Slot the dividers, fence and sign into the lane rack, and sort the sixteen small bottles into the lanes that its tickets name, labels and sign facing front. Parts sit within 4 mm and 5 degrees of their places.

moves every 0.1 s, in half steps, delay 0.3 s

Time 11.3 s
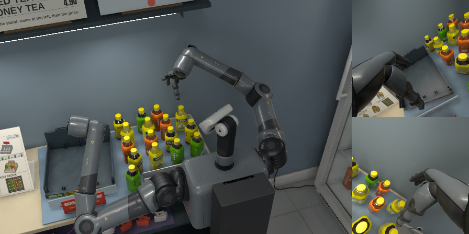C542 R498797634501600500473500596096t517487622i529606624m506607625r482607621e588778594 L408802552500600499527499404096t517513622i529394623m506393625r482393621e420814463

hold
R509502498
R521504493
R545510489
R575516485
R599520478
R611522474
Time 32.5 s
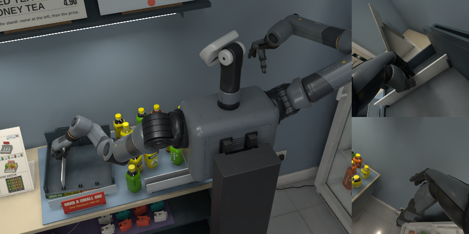C542 R587749612501600500474500596096t517487622i529606623m506607625r482607621e653687524 L366853583494600497599506515003t516463624i524444625m506444625r486457557e445780519

L586414481500528500500i500497499r500501505e522540414
L606428477499534498500r500501505e527536410
L616448477499536498500r500501504e528528415
L620472476499538498500r500501503e532524416
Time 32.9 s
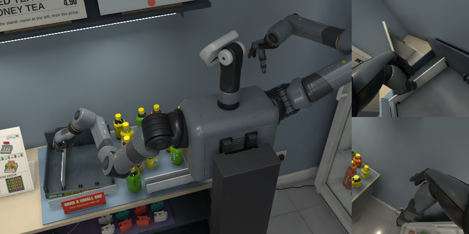C542 R587748612501600500474500596096t517487622i529606623m506607625r482607621e653687524 L375837581494600498600506505018t517470624i525436625m506436625r487458561e445785507

L622490475499538498500e533518421
L623500476499538498500e531510425
L623502476499538498500
L623502476499540498500
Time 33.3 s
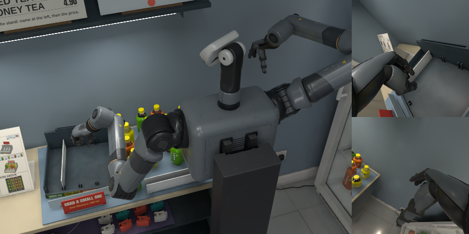C542 R587749612501600500474500596096t517487622i529606623m506607625r482607621e653687524 L399827576494600500597506478018t517471624i525436624m506436625r487460566e451791488

L623502476499540498500
L621500478499538498500e517492442
L621502478500538497500e512488446
L621510478500540497500e513486450
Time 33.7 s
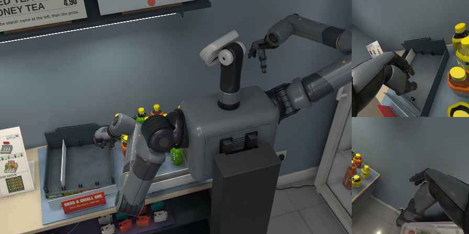C542 R587748612501600500474500596096t517487622i529606623m506607625r482607621e653687524 L429827571494600502585506448018t517471624i525436624m506436625r487460567e460792468

L621518478499540498500e513486456
L623532476499538498500e511486463
L623548476499538498500
L621562478500538497500
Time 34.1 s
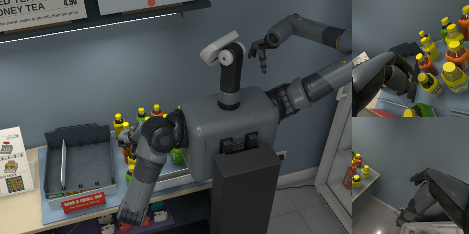C542 R587748612501600500474500596096t517487622i529606623m506607625r482607621e653687524 L451828566495600503570506429018t517471624i525436624m506436625r487460567e462790460

L620568479500538497500
L613566477499536498500
L600556480499532498500e503502500
L572540487500524497500e500502503
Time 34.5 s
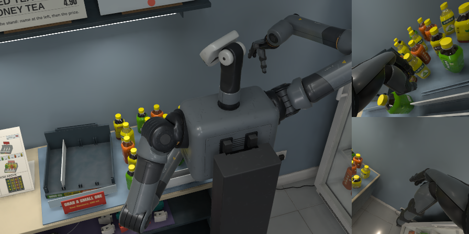C542 R587748612501600500474500596096t517487622i529606623m506607625r482607621e653687524 L478838562497600504548505412018t517471624i525436624m506436625r487460567e465788453

L543524493500516497500
L520512496
hold
hold
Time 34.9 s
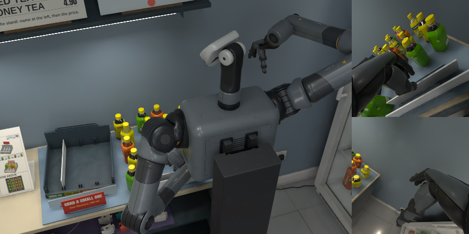C542 R587748612501600500474500596096t517487622i529606623m506607625r482607621e653687524 L496848558498600504529504404018t517471624i525436624m506436625r487460567e467789452

hold
L496522498t500495500i500504500m500505500
L495542497
L496538498t500495500i500504500m500505500
L498522501t500496500i500504500m500505500
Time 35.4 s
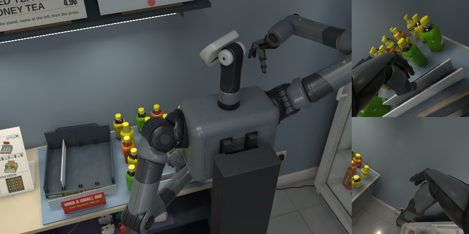C542 R587748612501600500474500596096t517487622i529606623m506607625r482607621e653687524 L498849558499600504527504404018t517471624i525436624m506436625r487460567e467789452

L500512500t500496500i500504500m500505500
Lt500496500i500504500m500505500
Lt500496500i500505500m500505500
Lt500501500i500505500m500500499
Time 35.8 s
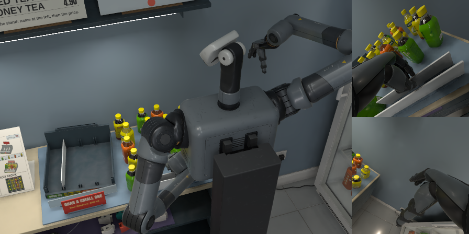C542 R587748612501600500474500596096t517487622i529606623m506607625r482607621e653687524 L497856557499600504527504404007t517465624i525440624m506442625r487460567e468789453

Lt500498499i500502500m500502499
L500500500t501487496i500503498m500506497r500500499
L500496500t503476491i499508496m500511495r500500497
L500490500t504471486i499512494m500514492
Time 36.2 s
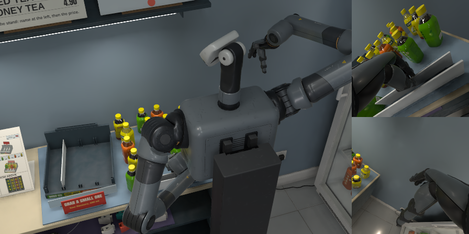C542 R587748612501600500474500596096t517487622i529606623m506607625r482607621e653687524 L497857557499600504527504404002t517464624i524446625m506445625r487460567e468789453

L500480500t504473487i499513494m500515492r500500497
L500466500r500500497
L500438500t504474488r500500497e488492495
L500412500r500500497e485492494
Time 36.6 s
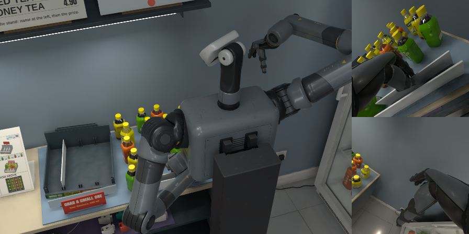C542 R587749612501600500474500596096t517487622i529606623m506607625r482607621e653687524 L497856557499600504527504404000t517461623i524446624m506446625r487460564e468789453

L500396500e489494496
L497392500r500499497e494498499
L490392503500496500500e499504506
L474398506500490500500e503510513
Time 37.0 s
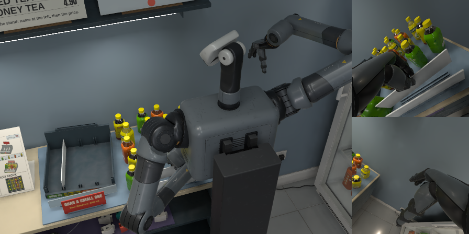C542 R587748612501600500474500596096t517487622i529606623m506607625r482607621e653687524 L497843557499600504527504404000t517460623i524445624m506447625r487460560e466788451

L443416513500480500500r500499499e504512517
L413440520500468500500e507514521
L390466524500460500500e508514522
L377488527500456500500e507514528
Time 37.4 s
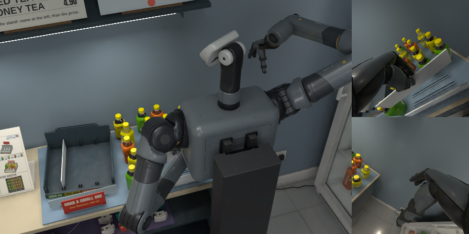C542 R587749612501600500474500596096t517487622i529606623m506607625r482607621e653687524 L494820558499600505530505405000t517460623i524445624m506447625r487459558e465788452

L372498528500454500500e505516535
L371500526500452503500e502518543
L370500527500452503500e498518551
L371502529501452502500e493516560
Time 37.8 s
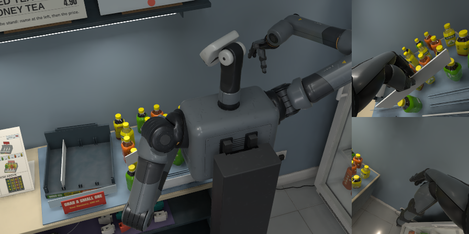C542 R587748612501600500474500596096t517487622i529606623m506607625r482607621e653687524 L469812563498600504558504419000t517460623i524445624m506447625r487458557e467792459

L371508529501452502500e488514564
L370518527501452502500e484510565
L370538527500452503500e483506564
L371556529500454503500e479502566
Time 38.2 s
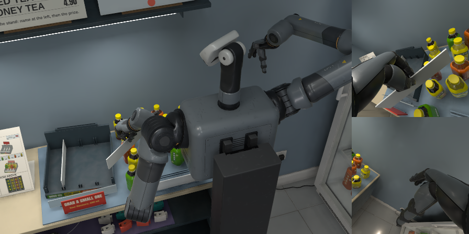C542 R587748612501600500474500596096t517487622i529606623m506607625r482607621e653687524 L445812568497600503580504440000t517460623i524445624m506447625r487458557e466794467

L371570529501454502500e478498570
L370576527501452502500e474492576
L377574527501454504500
L390564524501460504500
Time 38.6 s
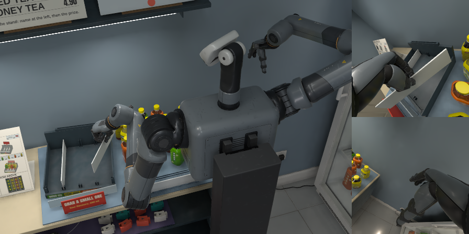C542 R587748612501600500474500596096t517487622i529606623m506607625r482607621e653687524 L417820574496600501596504471000t517460623i524445624m506447625r487458557e462796482

L420544516501472502500
L450524508501482502500
L477510503
L493502501
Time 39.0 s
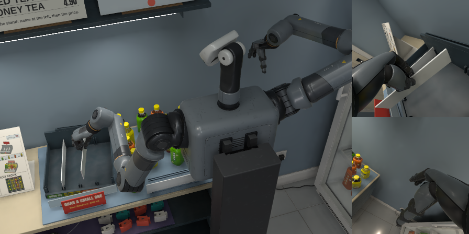C542 R587748612501600500474500596096t517487622i529606623m506607625r482607621e653687524 L391836579495600499600505503000t517460623i524445624m506447625r487458557e456793499

hold
hold
L498508507498502501500
L495514512496506501500
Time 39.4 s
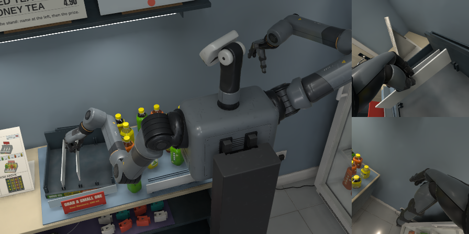C542 R587748612501600500474500596096t517487622i529606623m506607625r482607621e653687524 L384839580495600499599505511000t517460623i524445624m506447625r487458557e454791504

L495510512494506502500
L496506508
hold
hold
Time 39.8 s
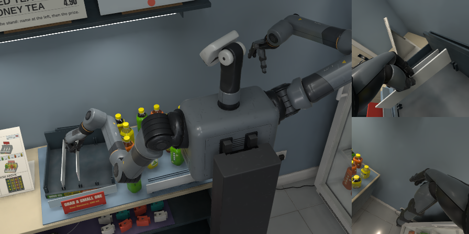C542 R587748612501600500474500596096t517487622i529606623m506607625r482607621e653687524 L384841582495600498599506509000t517460623i524445624m506447625r487458557e454790506

L500498500
hold
hold
L498502501499502498500
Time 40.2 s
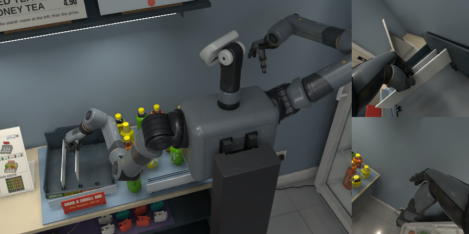C542 R587749612501600500474500596096t517487622i529606623m506607625r482607621e653687524 L383842583494600497599507508000t517460623i524445624m506447625r487458557e454790507

L500504503
L501506502
L503508500
L503506500
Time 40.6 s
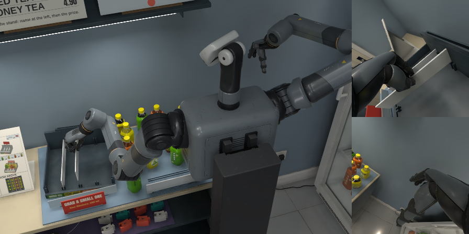C542 R587749612501600500474500596096t517487622i529606623m506607625r482607621e653687524 L383842583494600496600506507000t517460623i524445624m506447625r487458557e453790507

L506502501
L507500502
L507500499
L507500499
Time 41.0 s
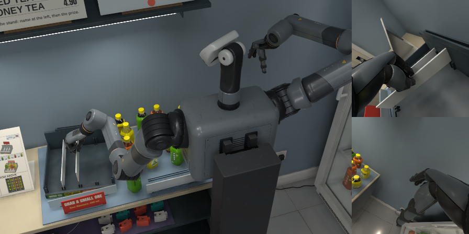C542 R587748612501600500474500596096t517487622i529606623m506607625r482607621e653687524 L384843583494600496600506507000t517460623i524445624m506447625r487458557e454790507

L506500501
L501502502
L494506499
L493508498
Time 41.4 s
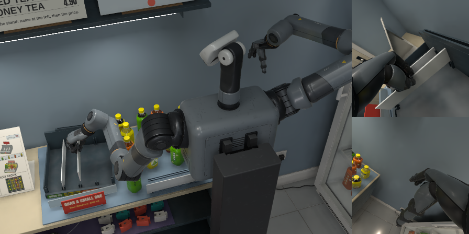C542 R587748612501600500474500596096t517487622i529606623m506607625r482607621e653687524 L385843583494600496600506507000t517460623i524445624m506447625r487458557e454790507

L494508499
L497510500
L497510500
L497510500
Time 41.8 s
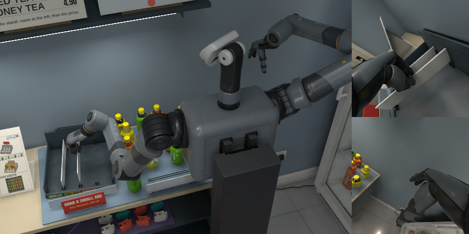C542 R587748612501600500474500596096t517487622i529606623m506607625r482607621e653687524 L384845583494600496600506507000t517460623i524445624m506447625r487458557e454790508

L497510500
L499510498
L500510500
L500510500
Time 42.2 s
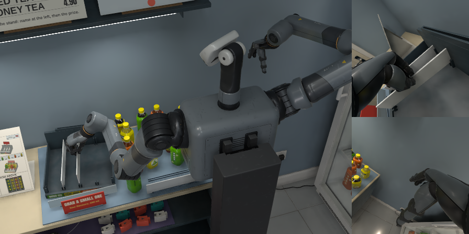C542 R587748612501600500474500596096t517487622i529606623m506607625r482607621e653687524 L384847583494600496600506507000t517460623i524445624m506447625r487458557e454790508

L503506500
L506504501
L507502499
L506500501
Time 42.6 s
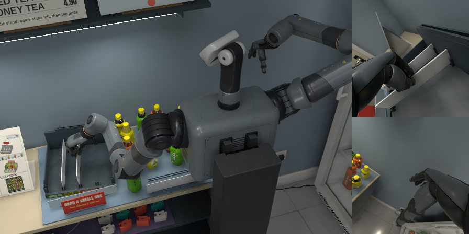C542 R587748612501600500474500596096t517487622i529606623m506607625r482607621e653687524 L384849583494600496600506507000t517460623i524445624m506447625r487458557e454790509

L503504500
L498508501
L497510500i499515494r500499499
L497510500
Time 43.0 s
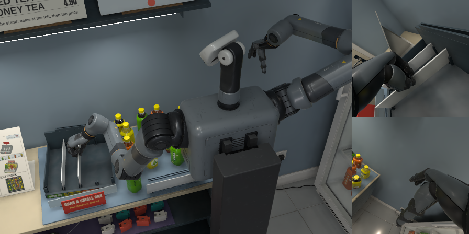C542 R587748612501600500474500596096t517487622i529606623m506607625r482607621e653687524 L385850583494600496600506507000t517460623i524445624m506447625r487458557e455790508

L500510500
L500510500
L500510500
L500508500
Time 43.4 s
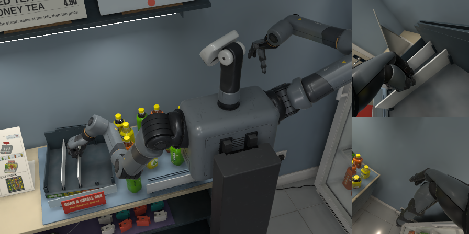C542 R587749612501600500474500596096t517487622i529606623m506607625r482607621e653687524 L384852583494600496600506507000t517460623i524445624m506447625r486457556e455790509

hold
hold
L500504500t502484494i499509496m500509495
L500506500t500497499i500502499m500502499
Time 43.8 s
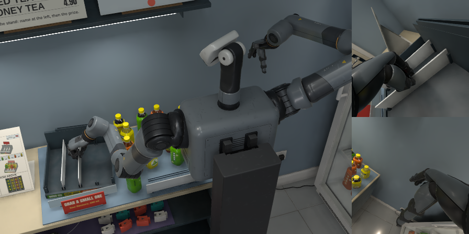C542 R587748612501600500474500596096t517487622i529606623m506607625r482607621e653687524 L384854583494600496600506507000t517460623i524445624m506447625r486457556e455790510

L500504500t500501500i500499500m500499500
L500500500499500498500t500501500i500498500m500498500
L500490500t500501500i500498500m500498500
L502474499500502500500t500502500i500498500m500498500
L513444494500506500500t500507500i501493500m500492500r500501503
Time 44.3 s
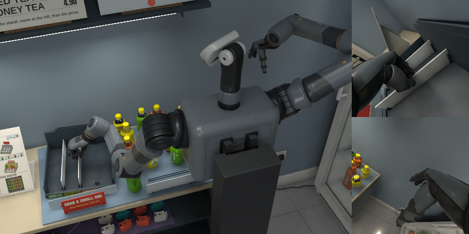C542 R587748612501600500474500596096t517487622i529606623m506607625r482607621e653687524 L384854583494600496600506507001t517462623i524444625m506445625r486457556e455790510

L534420488500512500500t500507500m500492500r500502506e500512453
L567410478500522500500r500503506e511520429
L595412468500534500500r500501506e524524413
L616432461499540498500r500501505e532522406
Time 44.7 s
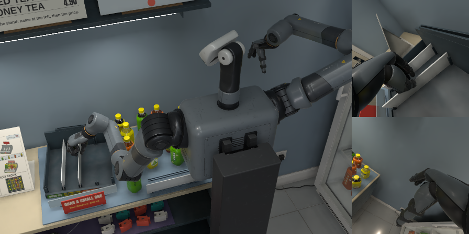C542 R587749613501600500474500596096t517487622i529606623m506607625r482607621e653687524 L388843583494600497600506502014t517468623i525438624m506438625r487458559e455791504

L625456459499544498500e533514405
L627480460500544497500r500500502e535508404
L626494461500544497500e535500407
L626502461499546498500e531492409
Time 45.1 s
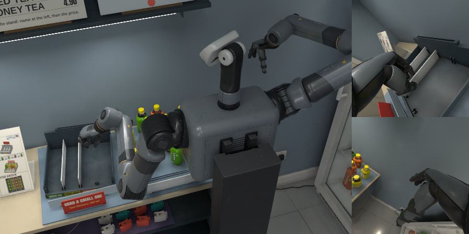C542 R587748612501600500474500596096t517487622i529606623m506607625r482607621e653687524 L407829576493600498598506479018t517470623i525436625m506436625r487460566e459795490

L626502461499546498500e526482412
L626508458499544496500e519476417
L626518458499544496500e515472420
L627536460500546497500
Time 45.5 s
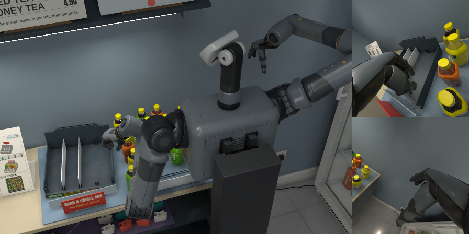C542 R587748612501600500474500596096t517487622i529606623m506607625r482607621e653687524 L434827568494600501585506448018t517470623i525436625m506436625r487460567e467795469

L626550461500546497500
L627564460500546497500
L627570460500546497500e501474460
L622564462499542498500e496480473
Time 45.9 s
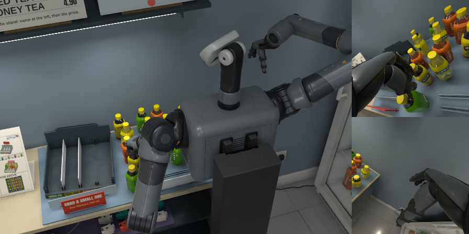C542 R587748612501600500474500596096t517487622i529606623m506607625r482607621e653687524 L461832559496600502564505423018t517470623i525436625m506436625r487460567e470789452

L609556465499538498500
L579540474500530497500
L550524482500518497500
L525512492500508497500
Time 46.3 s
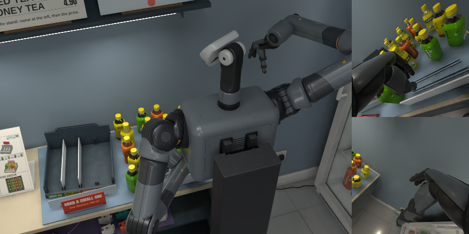C542 R587748612501600500474500596096t517487622i529606623m506607625r482607621e653687524 L487845551497600503537504407018t517470623i525436625m506436625r487460567e471784443

hold
L500500500500502500500
hold
L500504500t500498500i500502500m500504499
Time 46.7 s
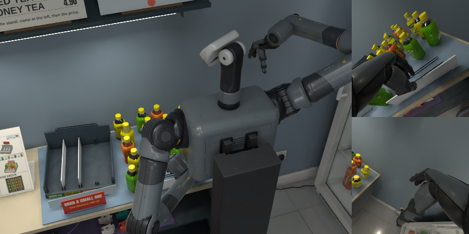C542 R587748612501600500474500596096t517487622i529606623m506607625r482607621e653687524 L497849548499600504526504404018t517470623i525436625m506436625r487460567e472783442

L502522499502498499500t500496500i500505500m500506499
L500538497t500496500
L500534497t500496500i500505500m500504500
L500522500t500496500i500505500m500504500
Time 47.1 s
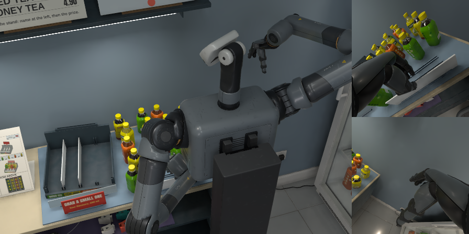C542 R587748612501600500474500596096t517487622i529606623m506607625r482607621e653687524 L497850548498600504525504403015t517469623i525437625m506438625r487460567e471783442

L500512500t500496500i500505500m500504500
Lt500496500i499505500m500504500
Lt500498500i500505500m500504500
Lt501491497i500505498m500503498r500500499
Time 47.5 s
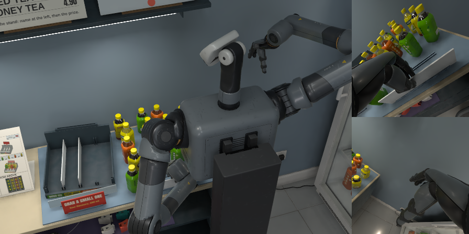C542 R587748612501600500474500596096t517487622i529606623m506607625r482607621e653687524 L497856548499600504526504404004t517464623i524443625m506444624r487460567e473784443

Lt503480491i499509495m500507495r500500497
Lt504472487i499512493m500511493
L500496500t504474488i499513494r500500497
L500490500i499514494m500512494r500500497
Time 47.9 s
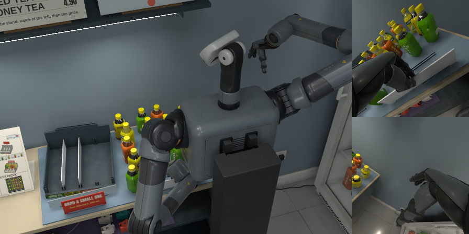C542 R587748612501600500474500596096t517487622i529606623m506607625r482607621e653687524 L497857548499600504526504404000t517463623i524446625m506446624r487460566e473784443

L500480500r500500497
L500466500r500500497
L499440498e490492490
L497416500500498500500r500499497e487490490
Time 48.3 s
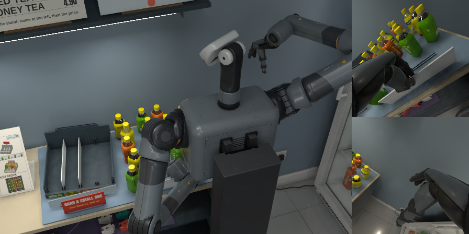C542 R587749612501600500474500596096t517487622i529606623m506607625r482607621e653687524 L497855548499600504526504404000t517461623i524446624m506446624r487460562e473784442

L482400507500492500500e494492492
L462394513500484500500e502498499
L431394523500470500500r500499499e511514514
L406398534500458500500e518532534
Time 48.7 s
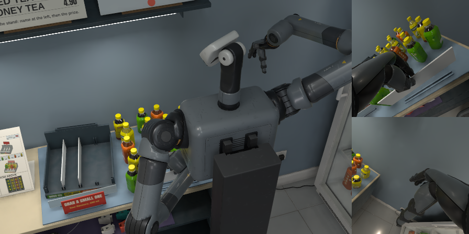C542 R587748612501600500474500596096t517487622i529606623m506607625r482607621e653687524 L496841548499600505527505404000t517461623i524446624m506446624r487459559e471782440

L388412540500450500500e521544557
L381434544498448501500
L379462545498446501500
L378486544500446500500
